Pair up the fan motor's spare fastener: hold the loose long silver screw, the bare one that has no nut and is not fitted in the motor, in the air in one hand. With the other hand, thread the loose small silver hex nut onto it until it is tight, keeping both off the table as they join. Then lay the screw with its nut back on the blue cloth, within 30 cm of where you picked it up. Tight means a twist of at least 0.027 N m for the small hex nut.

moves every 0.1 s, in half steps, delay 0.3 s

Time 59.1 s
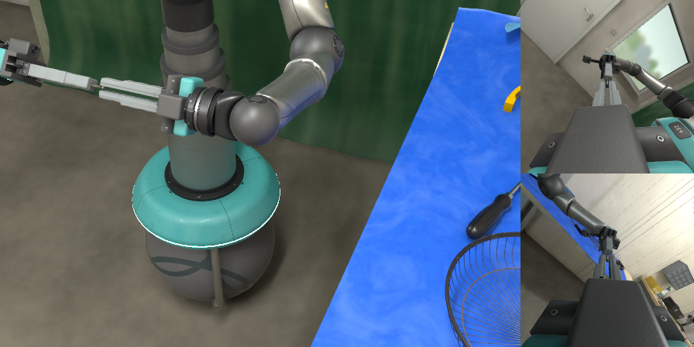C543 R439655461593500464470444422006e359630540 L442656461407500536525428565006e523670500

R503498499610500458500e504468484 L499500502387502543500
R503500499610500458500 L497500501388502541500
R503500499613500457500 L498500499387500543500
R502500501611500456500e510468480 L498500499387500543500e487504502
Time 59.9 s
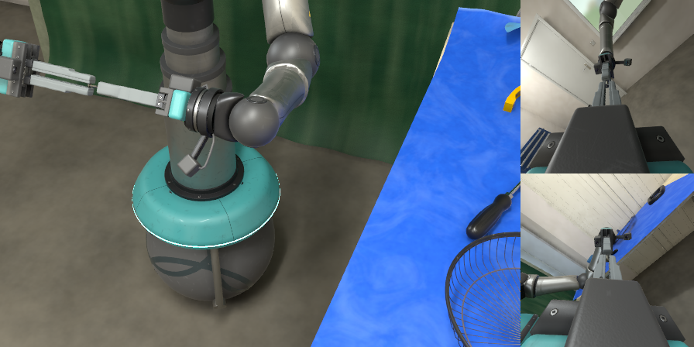C543 R439655460593500463485591462006e361617533 L442656461407500536521580555006e514673502

R502500501
L498500499500500500510
L498500499500500500507
hold
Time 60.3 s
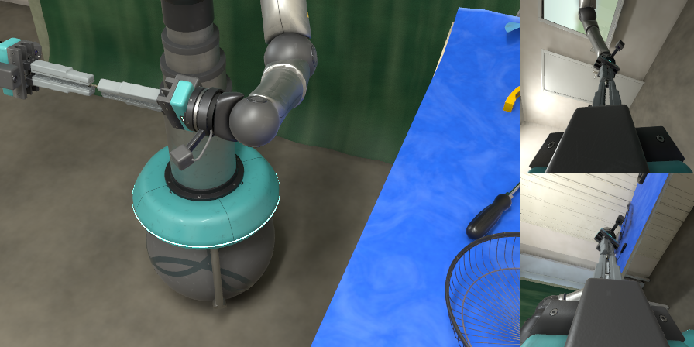C543 R439655460593500463492598481006e361616533 L442656461407500536515591538006e514673502

hold
R500500500492500503500 L500500500506500497500
R500500500455498517500 L500500500545500483500
R500500500414500534500 L500498500585500467500
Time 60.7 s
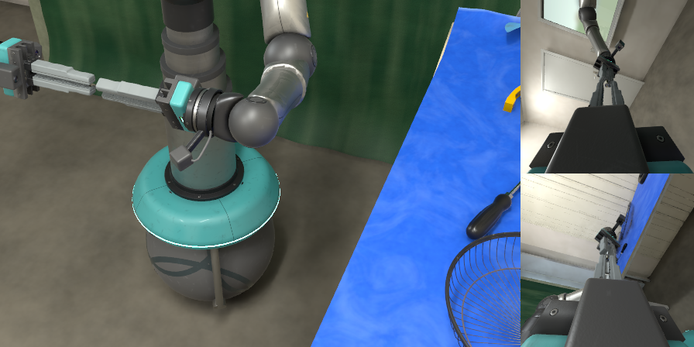C543 R439655460593500464493598481006e361616533 L442656460407500536515591539013e514673502

R500500500393500541500 L500500500607500459500
R499500502390500542500 L501500503611500456500
R498500499390500542500 L500500500613498457500
R500500500388500541500e496522512 L500498500612498459500
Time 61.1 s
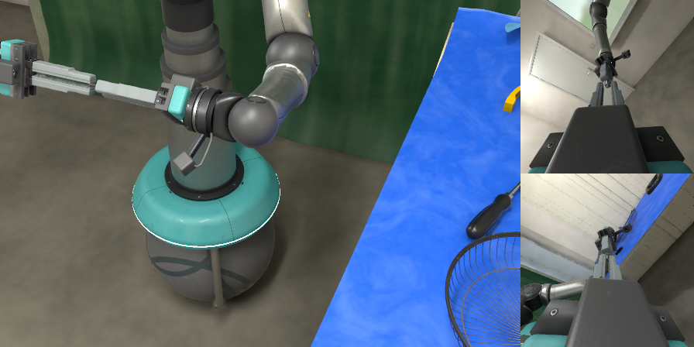C543 R439655461593500464478579443006e360621535 L442656460407500536528564571013e516672501

R500500500388500541500 L500498500610500458500
R502500501390500542500 L502500501610500458500
R500498500390500542500 L500500500610500458500
R502500501390500542500 L500500500613498457500
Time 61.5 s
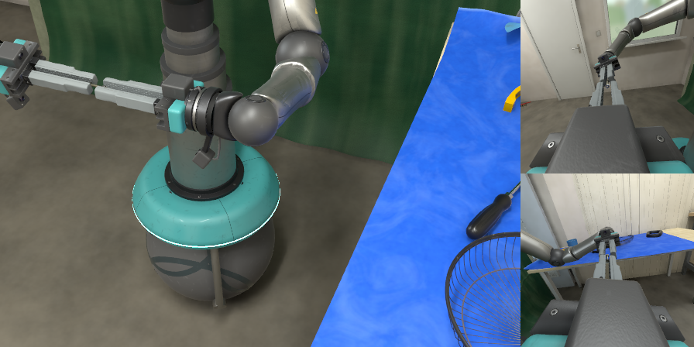C543 R439655461593500464464504407006e359626538 L442656461407500536535483592013e521671500

R500502500390500542500 L501500498613498457500
R499502502388500541500 L502500501612500459500e526480493
R500500500388500541500 L500500500612500459500
R500500500388500541500 L501500498612500459500
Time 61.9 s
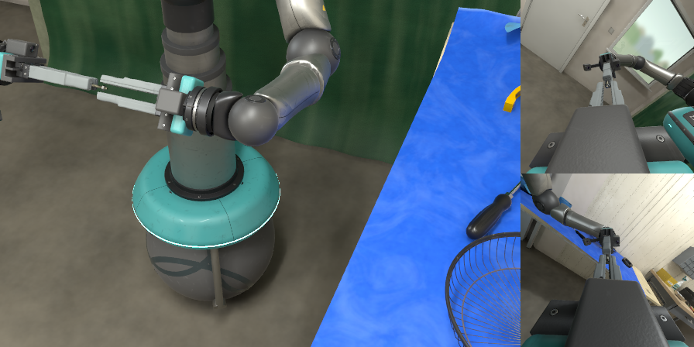C543 R439655461593500464476426437006e359633541 L442656461407500536518413547013e525669499

R500502500390500542500 L500500500612498459500
R500500500390500542500e506526510 L500498500611498456500
R500500500388500541500 L500498500610500458500
R500500500388500541500 L501498498612500459500
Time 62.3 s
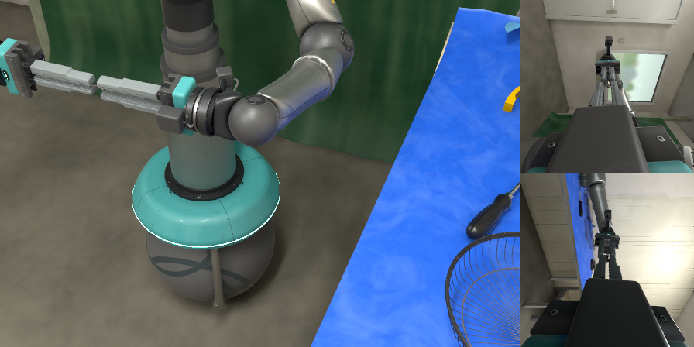C543 R439655461593500464505401513006e360640544 L442656461407499536488406468013e530665498

R501500498390500542500 L500500500612498459500
R501500498390500542500e511526506 L502500501612498459500
R500500500390500542500 L502500501612500459500
R498500499390500542500 L501498498612500459500e521470486
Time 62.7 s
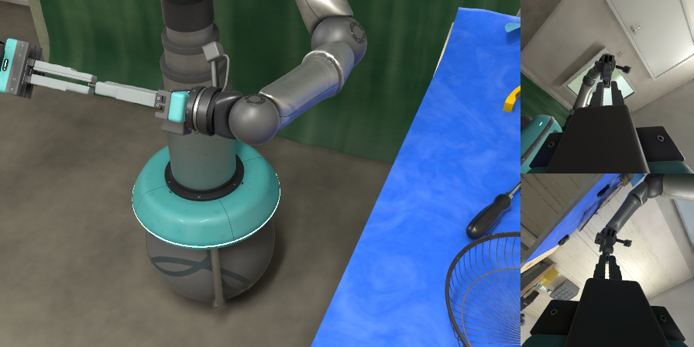C543 R439655461593500464531447579006e363646546 L442655461407500536466466412013e535660496

R500498500388500541500 L501498498612498459500
R501500498396500538500 L501500498604498462500
R500500500434500527500 L500500500565500475500
R500500500477500510500 L500500500523500490500
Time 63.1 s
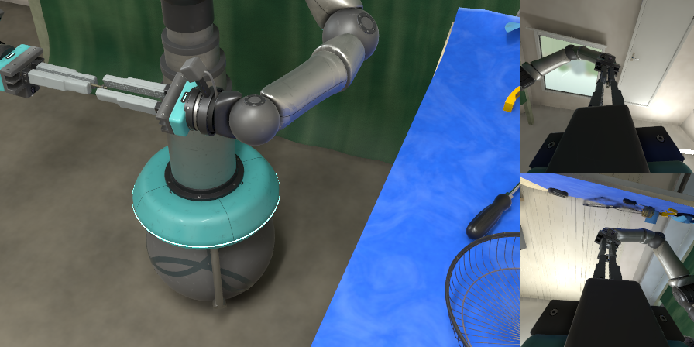C543 R439655461593500464534530589006e365652547 L442655461407500536468550419013e539655493

hold
L499502502500500500500
L500502500500500500487
L500500500
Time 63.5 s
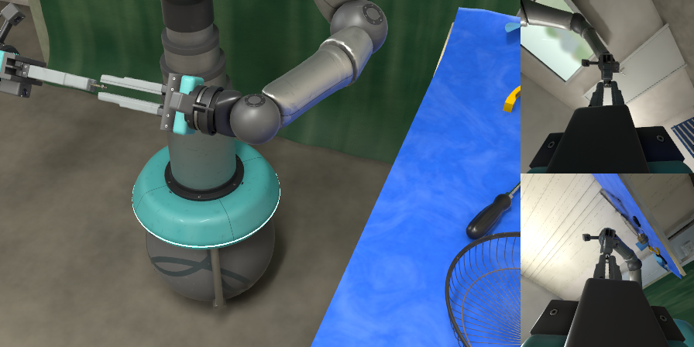C543 R439655461593500464527567569006e367654548 L442655461407500536479581446013e541653492

hold
hold
R500500500506500497500 L500500500492500503500
R500500500545500483500 L500500500455500517500
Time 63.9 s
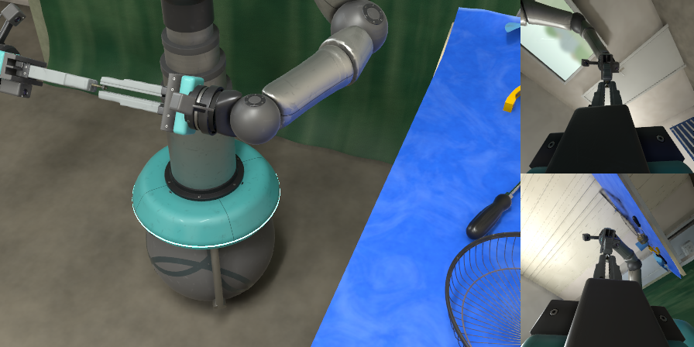C543 R439655461593500464527567570006e367654548 L442655461407500536479581446007e541653493

R500500500587500467500e485472494 L499500502413502533500
R500500500607500459500 L497500501393502541500
R500500500610500458500 L497500501388502541500
R500502500610500458500 L499500502388502541500
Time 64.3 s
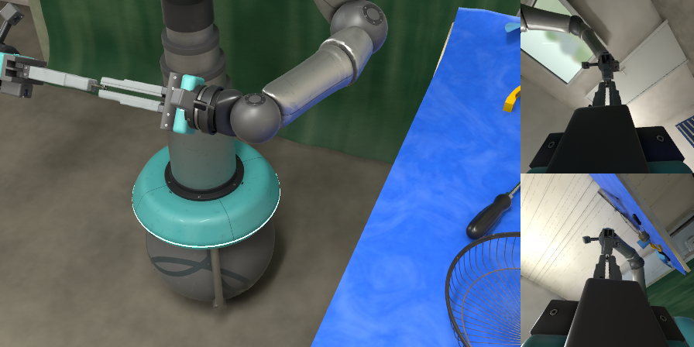C543 R439655461593500464532547582006e365652547 L442655461407500536473565429006e539655494

R502500501610500458500 L498500504388502541500
R502500501613500457500e485464490 L498500504389502544500
R500498500613500457500 L498500504389502544500
R500500500612500459500 L499500502388502541500e483518507
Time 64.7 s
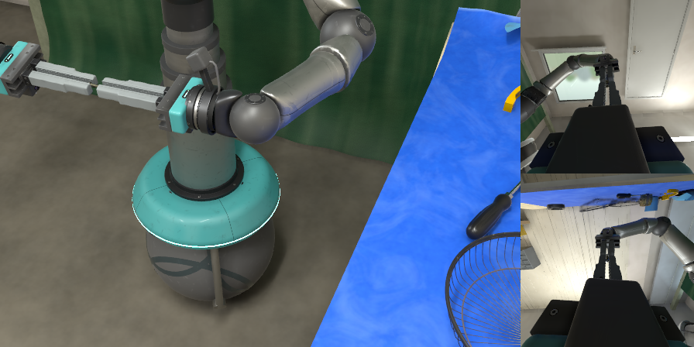C543 R439655461593500464534464587006e363646546 L442655461407500536465484408006e535660496

R501500498610500458500 L499500502388502541500
R501500498612500459500 L499500502387502543500
R500500500612500459500 L498502504388502541500
R501498498612500459500 L498500504388502541500
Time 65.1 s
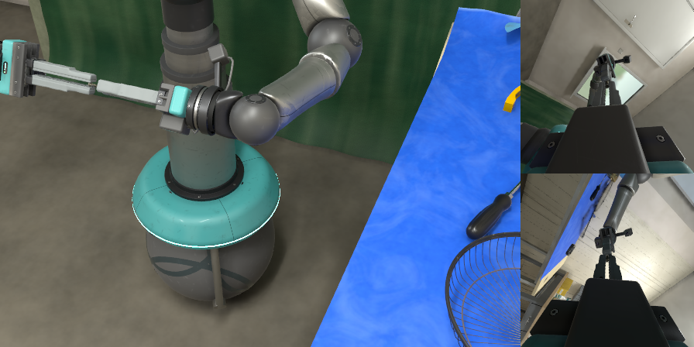C543 R439655461593500464511405530006e360639544 L442656461407500536481414452006e531665498

R501498498610500458500e497464485 L498500504387502543500
R499500497610500458500 L497502501389502544500
R499500497612500459500 L497502501389502544500
R501500498612500459500 L497502501388500541500
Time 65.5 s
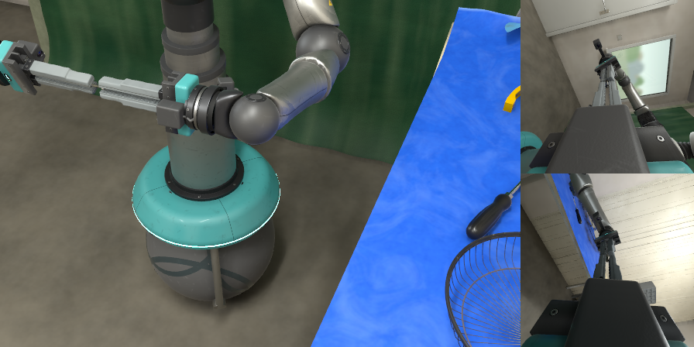C543 R439655461593500464481415452006e359633541 L442656461407500536511405530006e525669500

R501498498612500459500 L499500502388500541500e485510503
R503498499611500456500 L499500502388502541500
R503498499611500456500 L499500502387502543500
R501500498610500458500e507468481 L497500501389502544500
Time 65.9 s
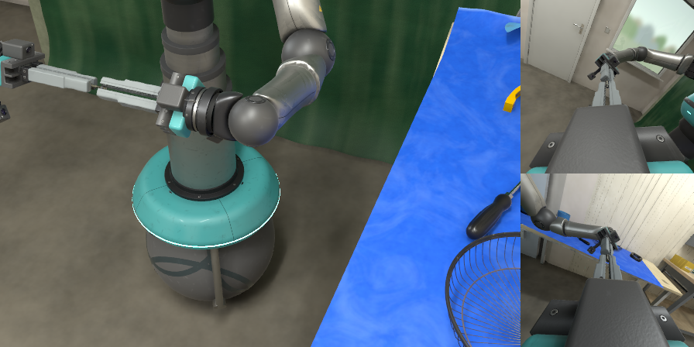C543 R439655461593500464464485408006e359626538 L442656461407500536533464587006e520671501

R503500499612500459500 L497500501389500544500
R503500499612500459500 L498500499387500543500
R502502501604500460500 L499502502396500538500
R502500501566500473500 L499500502433500524500
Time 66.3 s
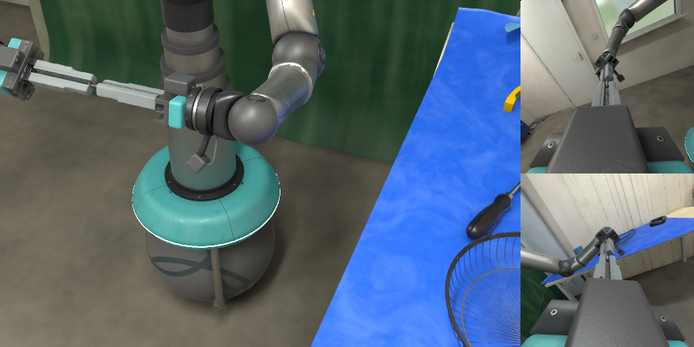C543 R439655460593500464473566430006e360620535 L442656461407500536532548582006e516672502

R502500501525498491500 L500500500475500509510
R503498499 L498500499495502502507
L498500499
hold
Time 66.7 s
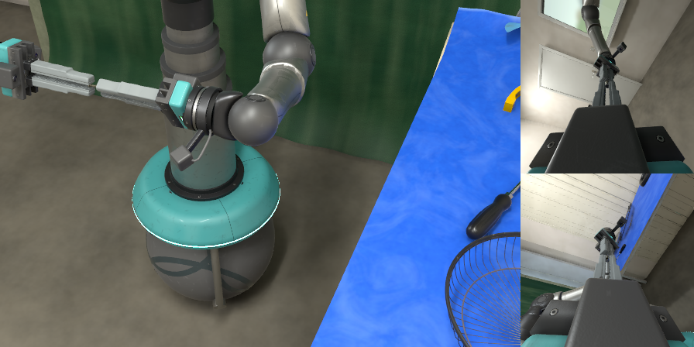C543 R439655461593500464492598480006e361617533 L442656461407500536515591539006e513673503

R499500502492500503500 L502498501508500497500
R499500502453500516500e496508507 L500500500545498483500
R500500500414500532500 L500500500586498468500e519502499
R500500500393500541500 L500500500607500459500
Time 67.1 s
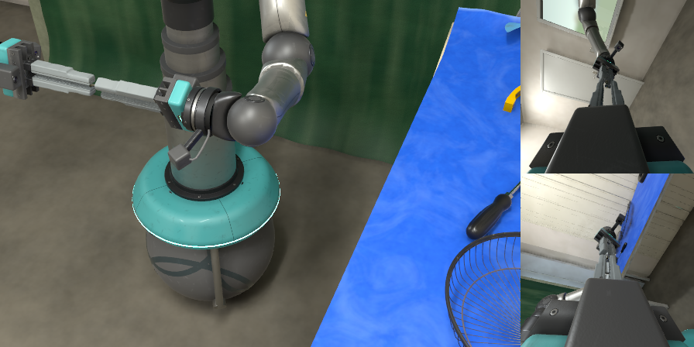C543 R439655460593500464492598480006e361617533 L442656461407500536515591538013e513673502

R502500501390500542500 L500500500610500458500
R500498500390500542500e494524515 L500498500610498458500
R500500500390500542500 L502500501613498457500
R500500500388500541500 L501500498613500457500
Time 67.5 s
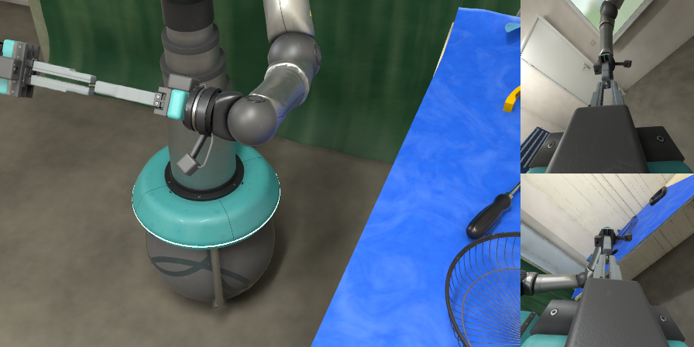C543 R439655460593500464472564428006e360622536 L442656461407500536532546583013e517672501

R499502502388500541500 L500500500612500459500
R499500502388500541500e499524511 L500500500612500459500
R502500501390500542500 L500500500613500457500
R501500498390500542500 L501498498611500456500
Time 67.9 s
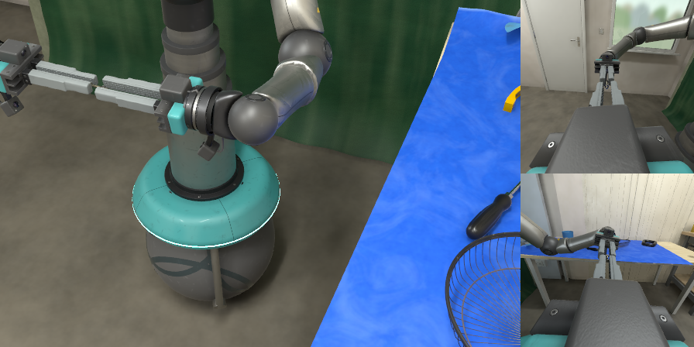C543 R439655461593500464465482408006e359629539 L442656461407500536534462586013e521670501

R500500500388500541500 L500498500610498458500
R500500500388500541500 L500500500612498459500
R500502500390502542500 L502500501613500457500
R500502500390502542500 L500500500610500458500
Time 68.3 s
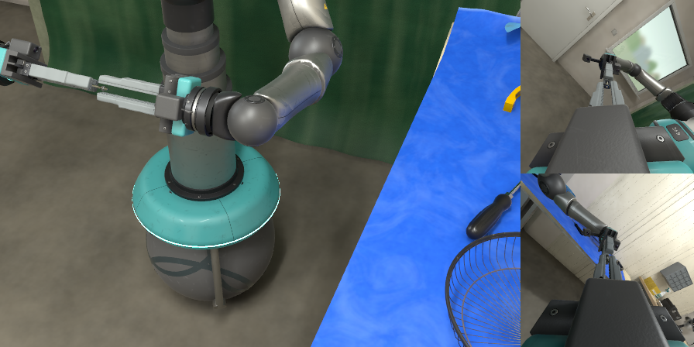C543 R439655461593500464482413454006e359634542 L442656461407500536511405528013e526668499

R500500500390500542500 L500500500610498458500e528476490
R500500500390498542500 L500500500612498459500
R500500500388500541500e510526507 L503500499612498459500
R500500500388500541500 L501500498612500459500
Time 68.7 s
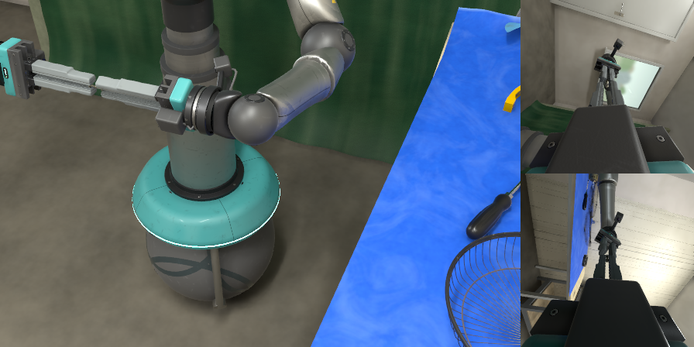C543 R439655461593500463513406532006e361641545 L442656461407500536481415450013e531664497

R500500500390500542500 L501498498612500459500
R501500498390500542500 L500500500612498459500
R501500498390500542500 L500500500610498458500
R500500500390500542500e513524505 L500500500610500458500
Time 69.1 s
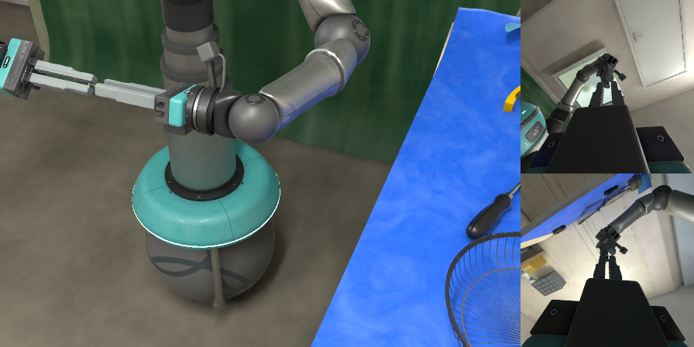C543 R439655461593500464534466588006e363647546 L442656461407500536464487408013e536659495

R498500499396500540500 L501498498604500462500
R500498500434500527500 L502500501567498476500
R500500500477500510500 L502500501525498491500
hold
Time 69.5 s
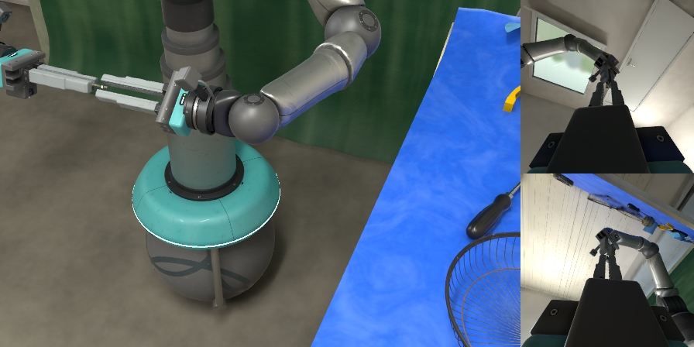C543 R439655461593500464531550581006e366653547 L442656461407500536473567431013e539654493

hold
L500500500500500500487
hold
hold
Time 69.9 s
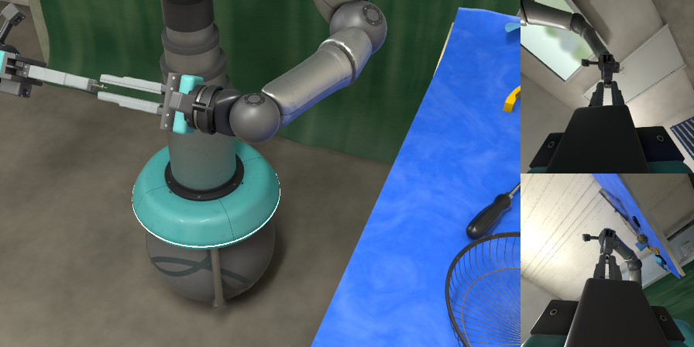C543 R439655461593500464526567569006e367654548 L442655461407500536479581446013e540653493

hold
R500500500506500497500 L500500500492500503500
R500500500543500482500 L500500500455502517500
R502500501586500466500 L500500500413502533500
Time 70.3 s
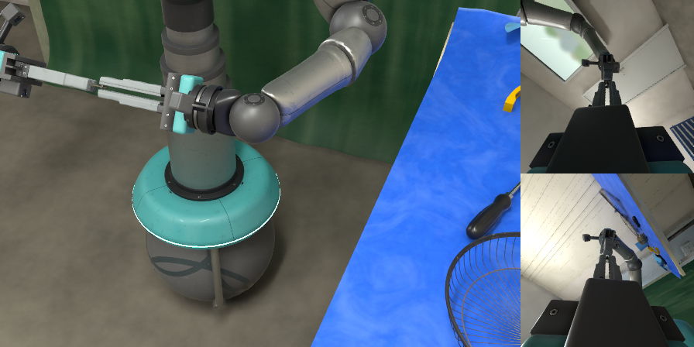C543 R439655461593501464527567570006e366654548 L442655461407500536479581446006e540653493

R500500500607500459500 L498500499393502541500e486522510
R502500501612500459500 L499500502388500541500
R502500501612500459500 L499502502388500541500
R502500501611500456500e485466490 L498502504388502541500
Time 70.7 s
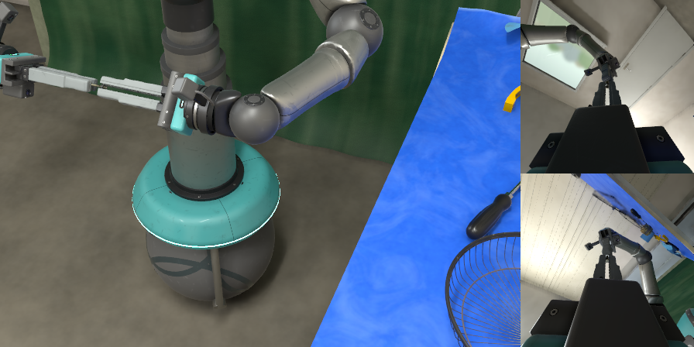C543 R439655461593500464535528589006e365650547 L442655461407500536468547418006e538657494

R500500500611500456500 L497500501388502541500
R500500500612500459500 L497500501388502541500
R501500498612500459500 L498500504388502541500
R501500498612500459500 L498500504387502543500
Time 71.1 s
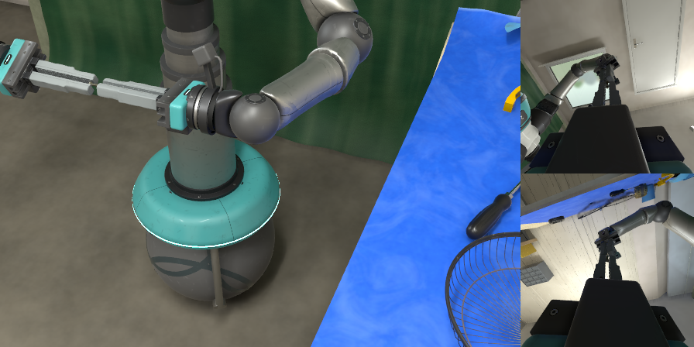C543 R439655461593499464530445578006e361644545 L442655461407500536467464413006e534662497

R501500498612500459500 L498500504387502543500e478516507
R499500497612502459500 L498500504388502541500
R501498498613502457500 L498500504388502541500
R499498497613502457500 L498500504387504543500
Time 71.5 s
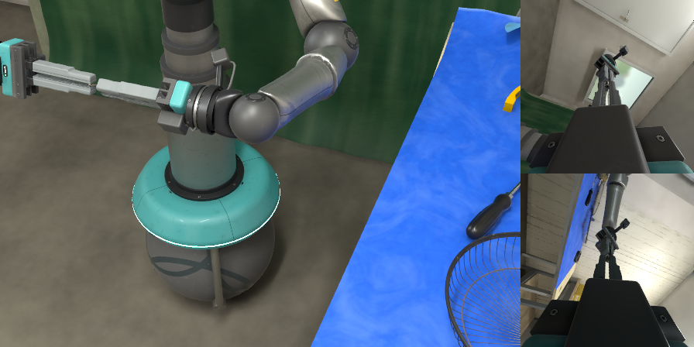C543 R439655461593500464504401510006e360638543 L442656461406500535489405470006e529666499

R499500497610500458500e499464481 L496500503389504544500
R501500498610500458500 L498500504390502542500
R501500498612500459500 L499500502388502541500
R501500498612500459500 L498500504387502543500
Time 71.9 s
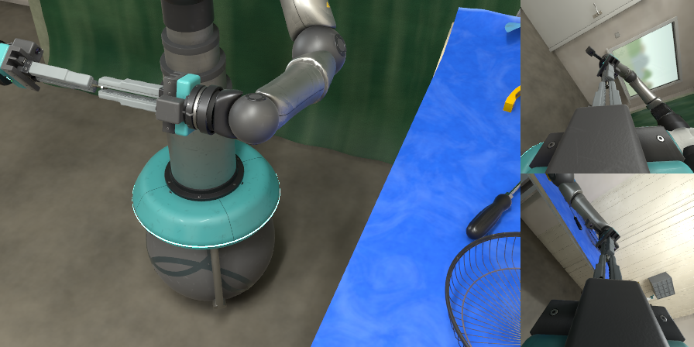C543 R439655461593500464475428435006e359631541 L442656461407500536519415549006e523670500

R501498498611500456500 L497500501387502543500
R501500498611500456500 L499500502389502544500
R503498499613500457500 L499500502387502543500
R501500498612500459500e508466480 L497500501387500543500e487504504
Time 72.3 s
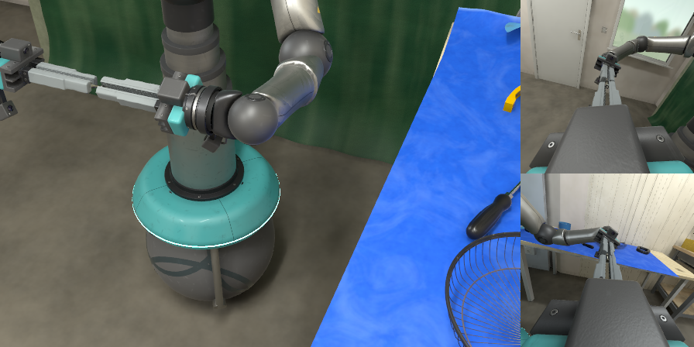C543 R439655461593500464464506407006e359625538 L442656461407500536536485592006e518672501

R503500499610500458500 L497500501389500544500
R503500499602500461500 L499500502396500540500
R502500501566498473500 L499500502433500524500
L499500502475500509510
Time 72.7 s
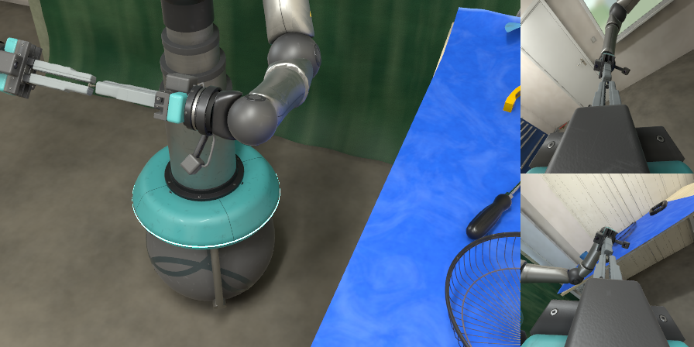C543 R439655460593500463478581445006e360618534 L442656461407500536527566570006e515673502

R503500499505500498500 L498500499496502503507
hold
L500500500
R499500502492500503500 L502500501508500497500
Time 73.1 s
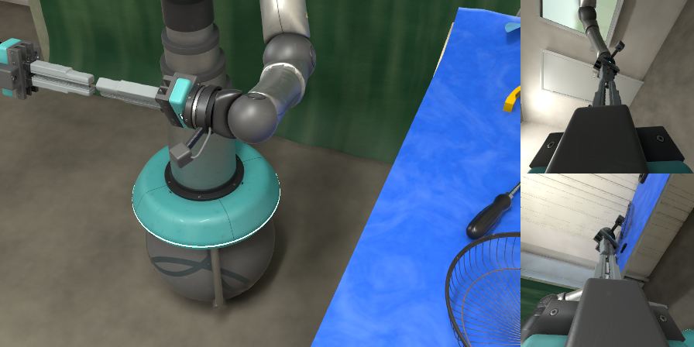C543 R439655460593500464492598480006e361617533 L442656461407500536515591538011e513673502

R499500502453500516500 L500500500545500483500
R500500500413500533500 L500500500586498466500
R500500500393500541500e494520511 L500500500607498459500
R502498501390500542500 L500500500612500459500
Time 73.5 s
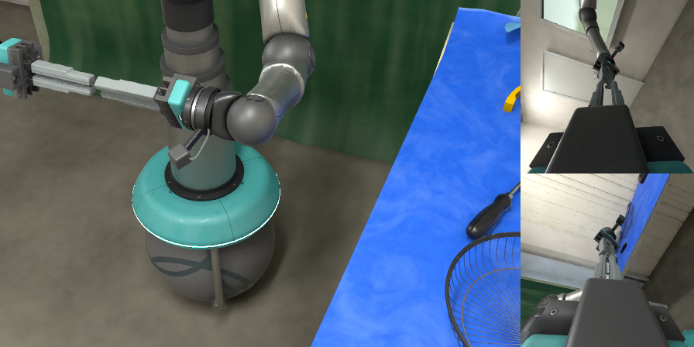C543 R439655460593500464490596475006e361618534 L442656461407500536517588544013e514673502

R500500500390500542500 L501500498612500459500
R499500502389500544500 L500498500611500456500
R500500500387500543500 L500500500611500456500
R500500500388500541500 L500500500610500458500
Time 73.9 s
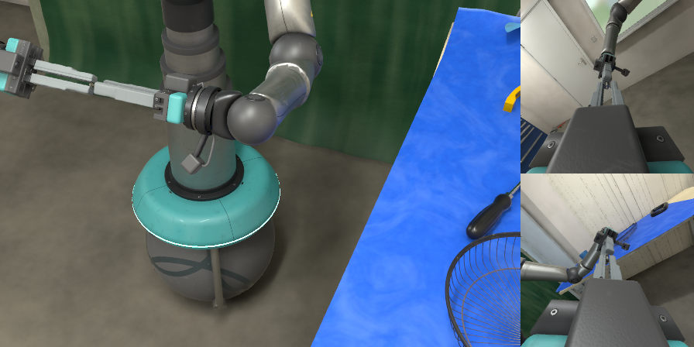C543 R439654460593500464468546417006e359623537 L441656461407500536535526590013e518672501

R500500500390500542500 L500500500612498459500
R500500500390500542500 L500500500613498457500
R500500500390500542500e502524510 L502500501613500457500
R500502500390500542500 L501498498610500458500
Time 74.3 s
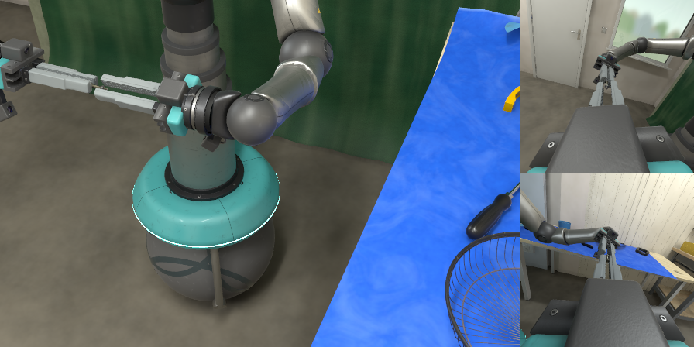C543 R439655461593500464467461414006e359630540 L441656461407500536530443577013e522670500

R500500500388500541500 L501500498610500458500
R500500500388500541500 L500500500612498459500e527480492
R500500500390500542500 L500500500613498457500
R500500500390500542500 L500498500612500459500
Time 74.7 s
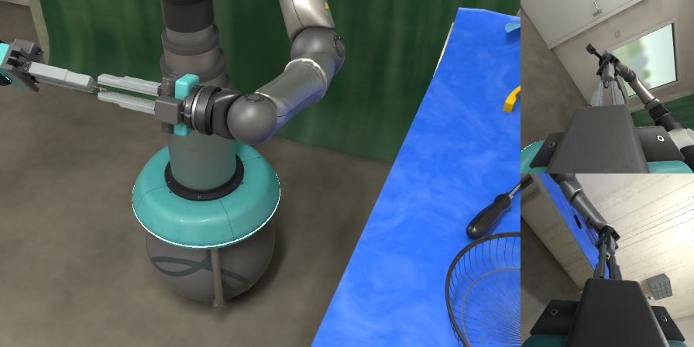C543 R439655461593500464490404472006e359636543 L442656461407500536503400509013e527668499

R500500500390500542500 L501500498612500459500
R500502500390500542500e510528507 L501500498610498458500
R502500501390500542500 L501500498610498458500
R500500500388500541500 L500500500612500459500
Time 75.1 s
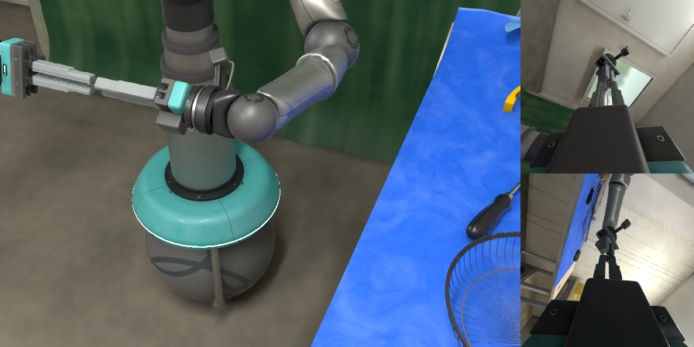C543 R439655461593500464520416550006e361643545 L441656461407500536474429434013e532663497

R500500500390500542500 L500500500612500459500
R499500497389500544500e513524505 L501500498610498458500
R501498498389500544500 L502500501610498458500
R501500498396500538500 L500500500604498462500
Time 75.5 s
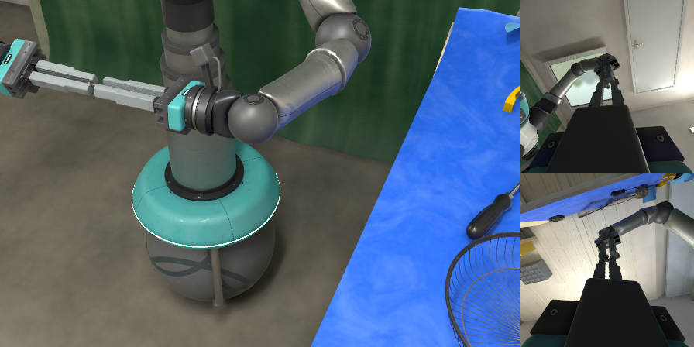C543 R439655461593500464536487592006e364649547 L441656461407500536464509407013e536659495

R500500500435498525500 L500500500567500476500
R500500500475500509500 L500500500525500491500
L500500500
hold
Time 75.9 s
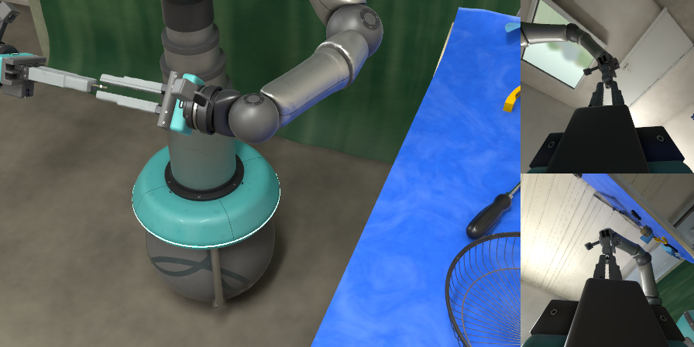C543 R439655461593500464528563572006e367654548 L441656461407500536478578442013e539654493

L500500500500500500487
hold
hold
hold
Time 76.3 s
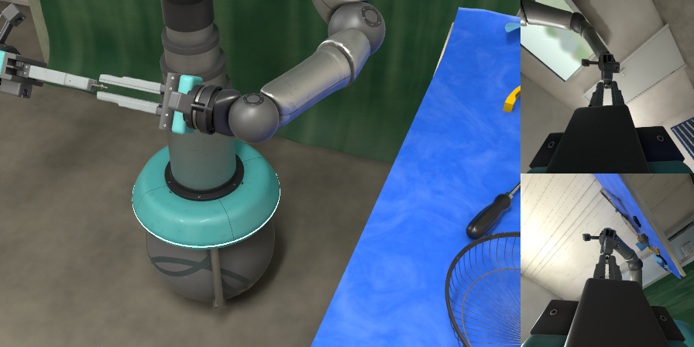C543 R439655461593500464527567569006e367655548 L442655461407500536479581445013e540654493

R500500500508500497500 L500500500492500503500
R500500500545500483500 L500500500455500517500e497506501
R500500500587500467500e483474493 L500500500414502532500
R499500502607500459500 L499500502393502541500
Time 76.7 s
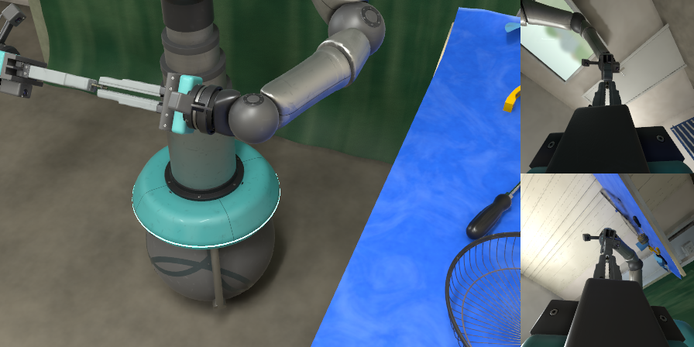C543 R439655460593500464527567569006e367654548 L442655461407500536479581445006e540654493

R499500502610500458500 L499500502388502541500
R500502500612500459500 L499502502388500541500
R500500500612500459500e486466488 L499502502388502541500
R500500500611500456500 L499502502388502541500
